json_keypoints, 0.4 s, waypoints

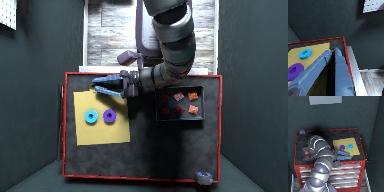R 524 -305 20, 8 -94 -32, -100 -9 0, 16. Camera 584 -50 1039, -1 -5 -100, -2 100 -5
{"arm": {"points": [514.3, -191.5, 58.5, 542.0, -303.1, 19.9, 506.2, -306.3, 20.0]}}

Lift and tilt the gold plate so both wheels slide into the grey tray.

{"arm": {"points": [514.2, -193.5, 55.3, 534.0, -305.5, 15.8, 514.0, -307.2, 15.8]}}
